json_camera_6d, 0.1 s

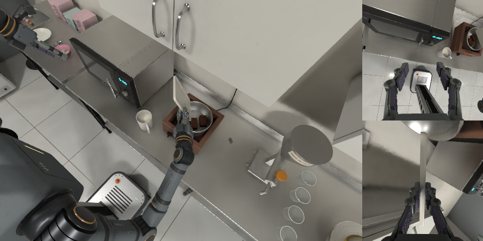R 10 -42 790, 0 -80 60, -93 22 29, 10. L -498 -263 666, 30 20 93, 89 29 -35, 65. Camera 1860, 7 -46 -89
{"right": {"position": [0.010, -0.042, 0.790], "rotation": [0.360, 0.554, 0.751, -0.933, 0.217, 0.287], "gripper": 0.010}, "left": {"position": [-0.498, -0.263, 0.666], "rotation": [0.340, -0.936, 0.095, 0.891, 0.289, -0.349], "gripper": 0.065}}

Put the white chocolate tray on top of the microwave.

{"right": {"position": [-0.006, -0.055, 0.789], "rotation": [0.559, 0.463, 0.688, -0.829, 0.342, 0.443], "gripper": 0.000}, "left": {"position": [-0.454, -0.261, 0.701], "rotation": [0.100, -0.960, 0.261, 0.903, -0.023, -0.429], "gripper": 0.030}}
